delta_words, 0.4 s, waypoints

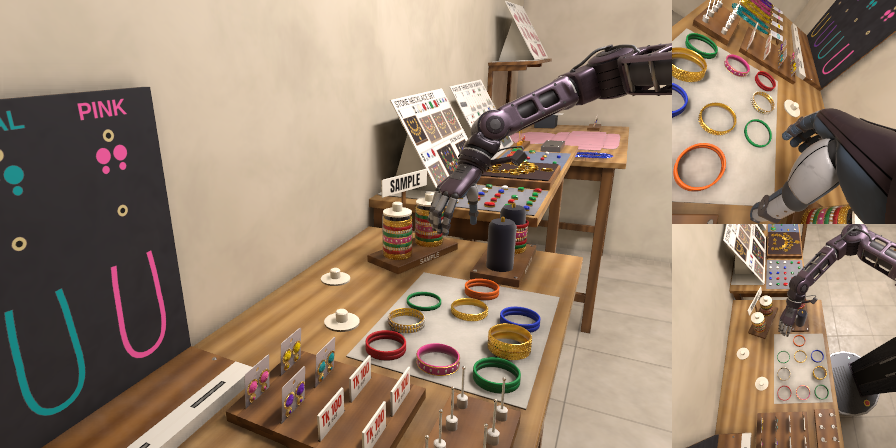R 231 324 922, 1 100 0, -82 1 -58, 74, tips 12 -4 104, 18 83 105, 3 83 105, -10 83 103, -23 82 89. Base. Camera 454, -1 32 95, 100 4 0

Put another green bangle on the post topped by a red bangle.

R left 82 down 85 near 75 tipaway 0 close 1t500500500i500500500m500500500r500500500l500500500 B500500500
